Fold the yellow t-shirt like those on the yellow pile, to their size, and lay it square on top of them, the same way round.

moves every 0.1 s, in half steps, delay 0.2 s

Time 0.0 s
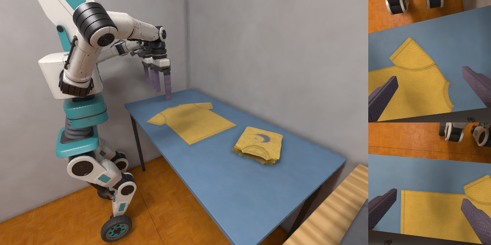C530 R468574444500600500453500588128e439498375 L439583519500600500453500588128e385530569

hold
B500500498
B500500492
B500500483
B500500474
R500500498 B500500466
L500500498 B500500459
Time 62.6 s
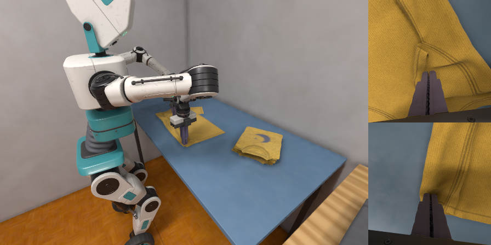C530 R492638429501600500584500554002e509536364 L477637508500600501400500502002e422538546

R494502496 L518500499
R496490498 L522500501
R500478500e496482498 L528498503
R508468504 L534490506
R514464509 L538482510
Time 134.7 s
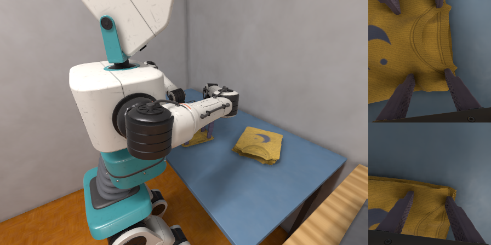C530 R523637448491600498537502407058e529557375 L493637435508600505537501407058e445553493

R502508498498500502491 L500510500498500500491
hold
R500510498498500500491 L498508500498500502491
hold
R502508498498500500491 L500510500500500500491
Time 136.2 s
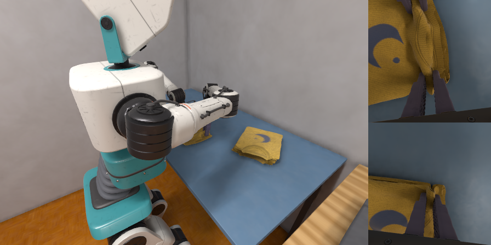C530 R523637448491600498537502407013e529557375 L493637435508600505536501407014e446553492

hold
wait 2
R502510498
R502510498498500500500
hold
hold
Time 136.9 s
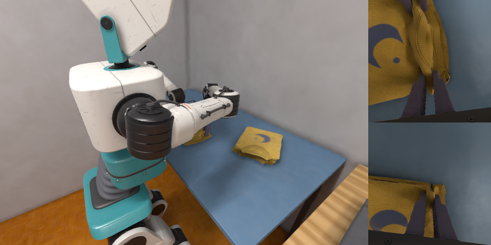C530 R523637448491600499537502407013e529557375 L493637435509600504536501407013e445553493

hold
R502508498
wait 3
R502510498
hold
hold
R502506496 L498506502500498502500
R502500496 L498500502500498504500
R502492496 L498494502
R502484498 L498486504
R500478500 L498480504500500502495
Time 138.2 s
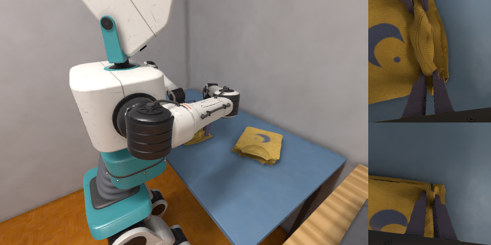C530 R523637448491600498537502407013e530556375 L493637436507600504537501407012e445552493

R500474504 L500476502
R500472504500502500500 L500472504502502500500
R498472504 L497472506
R498472504502502500500 L497472506
R497472506 L497472506502502502500
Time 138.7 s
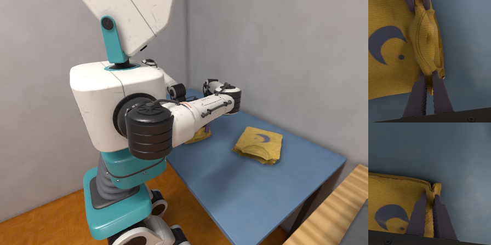C530 R523630448491600498536501407013e530553375 L492630437507600505536502407011e444549493

R499470506502500500500 L497470506504502502500
R497470506502502500500 L497470506
R495470508504502502500 L495470508502502502500
R495470508504502502500 L495470510502502502500
R497470508 L497470512504502502500
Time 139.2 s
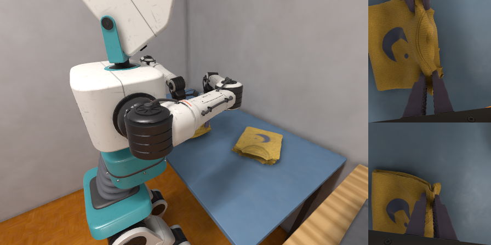C530 R523622450491600500535503406013e531549375 L491622438506600507536504407011e443544494

R497472508502502500500 L497472510
R497478508504502500500 L497478508502502500500
R500486504 L497486506502502500500
R500494502
L500498500
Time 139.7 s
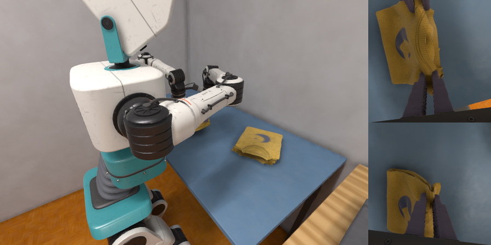C530 R522615452490599503533506406013e531545375 L490615441505599509534506406011e441541494

hold
R500500500
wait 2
R498496502502500502500 L500496502
R498490504 L500490502502500498500
R500484504 L500482504
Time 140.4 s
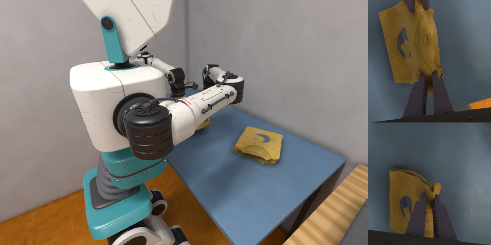C530 R522614452489599503533507406013e531545375 L490614441505599509534507406011e441540494

R500478504502502500500 L500478504502502500500
R500474504 L499476506e496478498
R504472502502502500500 L502472504502502500500e498478498
R506470501502504502500 L504468504502504500500
R508466501504506502500 L506466505502506502500
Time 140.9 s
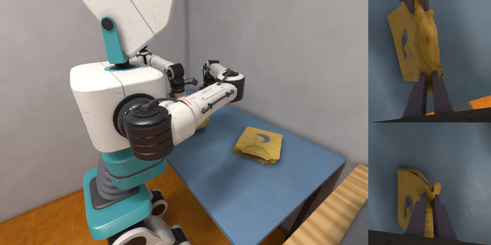C530 R522608453489599505532508406013e531543374 L490608442506599511533508406011e440536494

R510464497504506500500 L508466505504506502500
R515464493504506500500 L512464501504506500500
R521464492504508500500 L516464499504508500500
R525464488504512500500 L522464500504510500500
R528466484504512500500 L526466498506512501500
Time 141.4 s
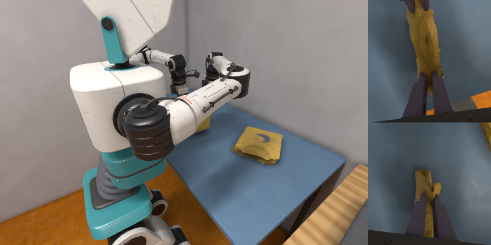C530 R525598452489599509527512404013e534538371 L493598443506599513527511404011e442532493

R534466481506512501500 L531466495506514501500
R538468477506514501500 L535468493506516501500
R542472476506516501500 L539472493506516501500
R546474476506518501500 L543474494508516499500
R549476474506518501500 L545476492508516499500
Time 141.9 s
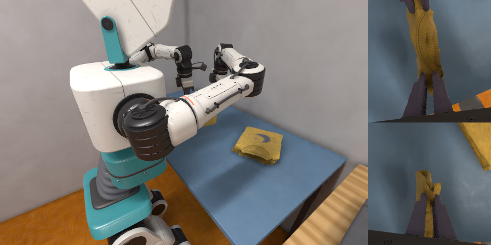C530 R535590446490598515514517402013e541534361 L502589442507598517514516402011e450527488

R551478471506518501500 L549478490508518499500
R553482471506518499500 L553480491508518499500
R555484471506518499500 L555482493508518497500
R555486471508518499500 L557486493506520497500
R557488473508518499500 L559488493506520497500e529488472
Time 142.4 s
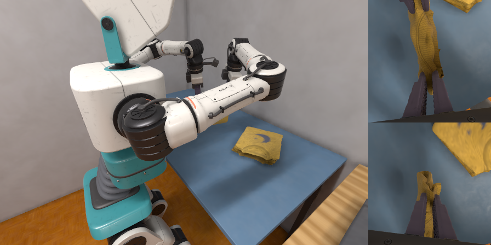C530 R549584439494597523498523403012e548532350 L516584439511597523499524403011e460523481

R559490473508518497500 L559490493508518497500
R559490473508518497500 L561490494508518497500
R558492475508520497500 L561492494508518497500
R560494477508518497500 L563494496509518495500
R560496479508518497500 L562496498509518495500
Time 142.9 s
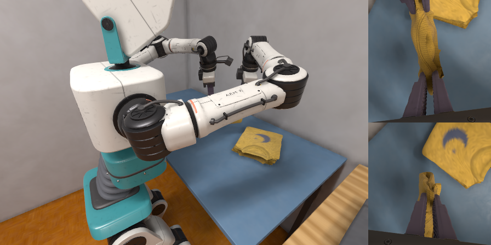C530 R565581431501595531482531406012e552532338 L532581437517595527483530406011e468521473

R558498481508518497500 L562498500509518495500
R558500483506518497500 L562498500509518495500
R558500483507516495500 L562500502509516495500
R555500487509516495500 L562500504509516495500
R555502489509514495500 L560502505509516495500
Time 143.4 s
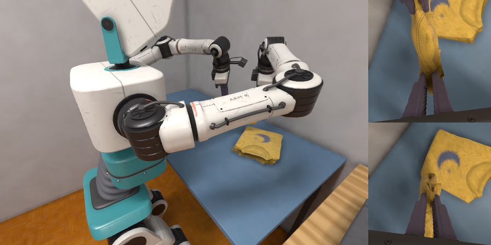C530 R580581426509593537469538413012e554534331 L549580437525592531470538413011e475522465

R553504493509514495500 L560502507509514495500
R553504495509514495500 L557502509509512493500
R551502497509514495500 L556502507507512493500
R548504500507512495500 L555504511507512495500
R548506502507510495500 L553506513507512495500
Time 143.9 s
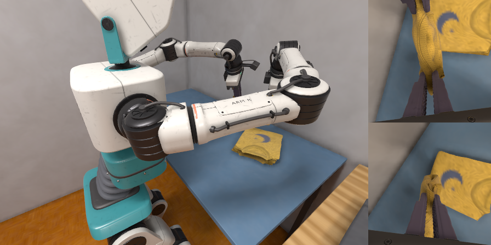C530 R595581424518589542460546420012e555536327 L565581439533588534461546420011e480524459

R546506506509510495500 L551506515509512495500
R543504508509510495500 L547504514509510493500
R541504510507508495500 L545504516507508493500
R539506512507508495500 L543506518507508495500
R537508511507508495500 L539508518506506497500
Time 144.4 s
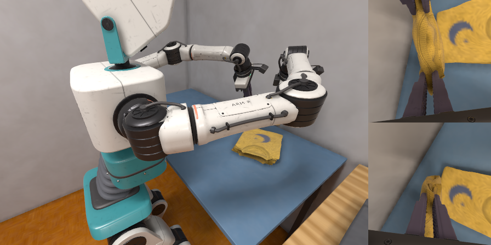C530 R607583426526585546456552427012e555538330 L579582443541584536457553427011e484527453

R533506513507506495500 L535506517507506495500
R529506515505504494500 L533506517505506494500
R527504514504504496500 L528506519504504496500
R523506514504504496500 L524504518504502496500
R521506514504504496500 L521504516504502496500
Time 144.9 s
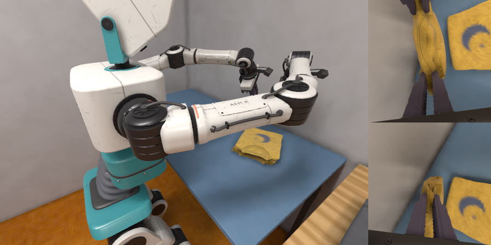C530 R616585429531582548455557432012e554540334 L588584448545581538455557432011e487531448

R517506514504502496500 L517504514504502496500
R515504513 L515504513
R511502511502502498500 L513504513502502498500
R509502511502502498500 L509504511502502498500
R507502509502502498500 L507502509
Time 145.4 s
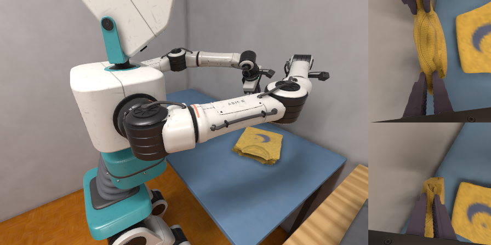C530 R620586433534580550455560434012e553541339 L593586452547579540455560434011e488533446

R505502507 L505502507502500498500
R505502507502500498500 L504502504
L502502504
L502500502
hold
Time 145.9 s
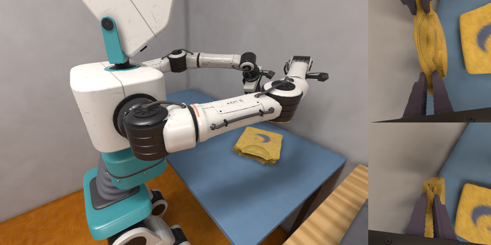C530 R622587435535579551456562435012e552542341 L594586454548578541456562435011e489534446

hold
hold
hold
hold
R500502500 L498504496
R498504498500500502500 L497508494502502500500
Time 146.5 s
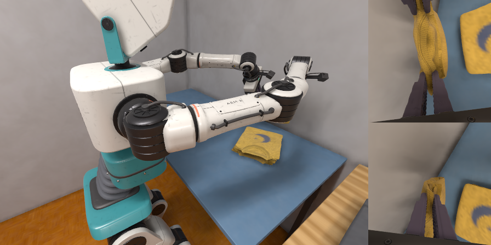C530 R622587434535579551456562435012e552542341 L594586454548578541456562435011e489534446

R495510493 L493512491
R491514491 L491514491
R489518487 L489516487
R489518485 L487520485498500502500
R488520483498500502500 L488522483
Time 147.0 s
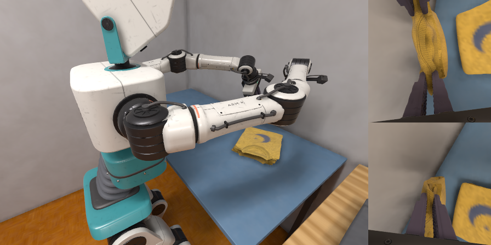C530 R620590433534579551455561435012e553543337 L592590451549577541456562435011e488535448

R486522481 L486522481498500502500
R484522478498500502500 L484522478498500502500
R484522476498500504500 L484522478496500504500
R484524478496500504500 L486522479496500504500
R484524478496500504500 L486522479496502504500
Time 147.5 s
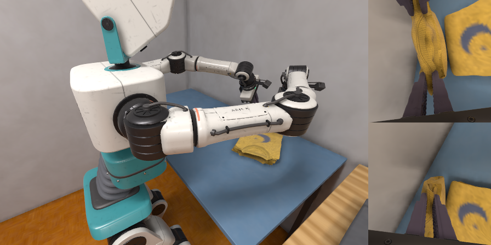C530 R615596426532581549454559433012e555546330 L588596445547580538454559433011e488536449

R486522479496500504500 L484522478496502504500
R486520479494500503500 L484522478494500503500
R484520480493500505500 L484522478493500505500
R484520480493500505500 L486520481493500505500
R486520479493500505500 L486520479493500505500
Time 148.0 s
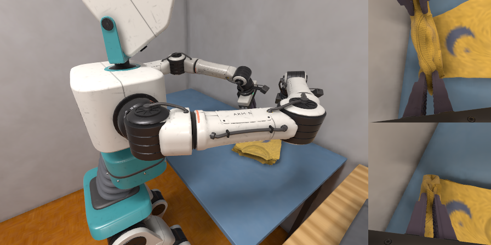C530 R612602421530584545453554430012e556547325 L584602440544583534453554431011e487538450

R488520479491502505500 L486520479491500505500
R486520481491500507500 L486520479491502505500
R486520483491500507500 L486520483491500505500
R488520481491500505500 L488518483491500507500
R488520481489500505500 L488518481491500507500
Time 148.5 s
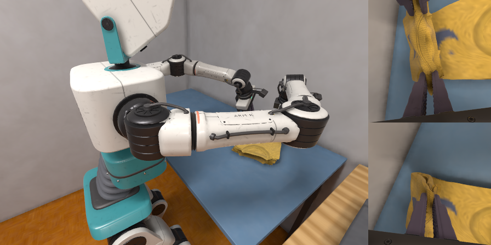C530 R608607416525589539450546427012e556548323 L580607435540587528450547427011e487540451

R488520481489500507500 L488520481489500507500
R488520483489500507500 L488520483489500507500
R489520485489500507500 L489520485489502507500
R489520485489502507500 L489520485489502507500
R489520485489502507500 L489520487489500507500
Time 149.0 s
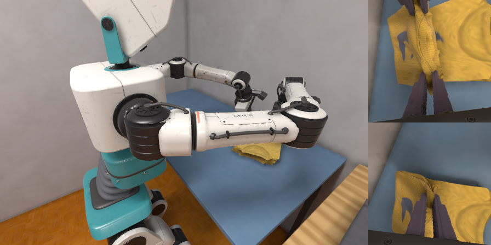C530 R605613411520593530448536423012e556548325 L577613430534592520447536423011e488543451

R491520485489500507500 L489520487489500507500
R491520487489500507500 L491520487489500507500
R491518489489500507500 L493520487489500507492
R493518489489500507500 L493518489491500505500
R495518491491500505500 L493516489491500505500
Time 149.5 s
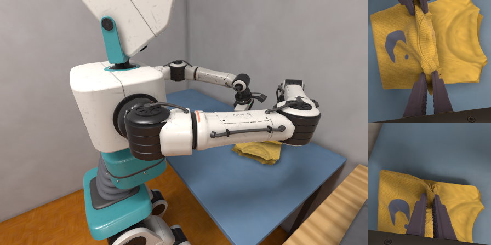C530 R602618408514597521445525420012e555549328 L575618426528595511445525420011e488547451

R495516491494500503500 L495514491493500505500
R497512494494500503500 L497514494493500505500
R496510496494500503500 L496510496
R496508498 L496508498496500502500
R500504498498500502492
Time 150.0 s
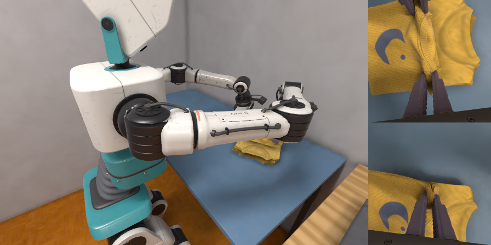C530 R601622406510598515445518419012e554550332 L573622424524597505445518419010e488549450

hold
R500500500
hold
hold
hold
hold
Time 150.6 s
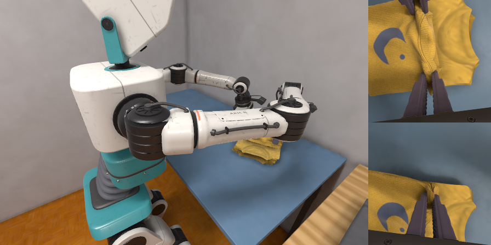C530 R601622406509599514445517418011e554550333 L573622424524597504445518419010e488550450

hold
R498500498 L498500496498500502500
R497502494 L497500494498500504500
R493502489496500502500 L495502491495500506500
R493502489493500505500 L493502489493500505500
R493502489491500505500 L493502489494500503500
R493502489491500505500 L493502489494500503500
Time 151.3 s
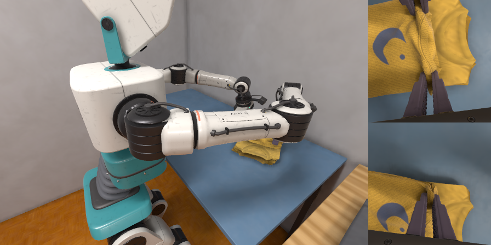C530 R600622404508599512444514418011e554550332 L572622422521598502444514418010e488550449

R493502489492502503500 L493504489491500505500
R495504491494502503500 L495504491491500505500
R495506491493500505500 L495506491493500505500
R495508491493500505500 L495506493493500505500
R496508496494500503500 L497508494493500505500
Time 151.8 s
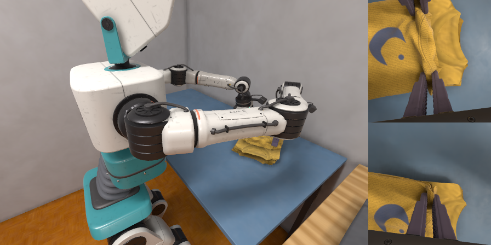C530 R598623401504600506444507418011e554550335 L571623420518598496444507417010e488551449

R498510496494500503500 L496510496494500503500
R498512496494500503500 L498512496496500504500
R498512498496500504500 L498512498496500504500
R500512498496500504500 L498514498
R500512498496500502500 L498514500498500504500
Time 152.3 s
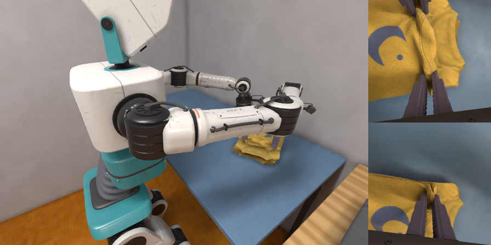C530 R597625401500600502444502417011e553551339 L570625419515598491444501417010e489553448

R500512496
hold
hold
hold
R502506496496500502500 L498506500498502502500
R502502496 L498502502
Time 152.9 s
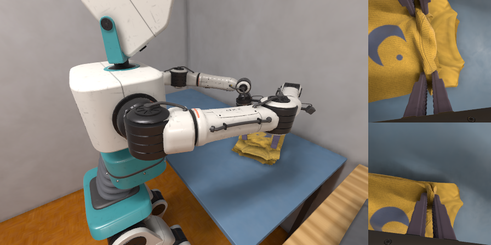C530 R597625401500600501444501417011e552551340 L570625419514599491444500417010e489553447

R502498496496500502500 L500496502498500502500
R502492496 L500492500498500502500
R502488496 L498488500
R500486496498500502500 L498486498498500502500
R498486496 L498486498
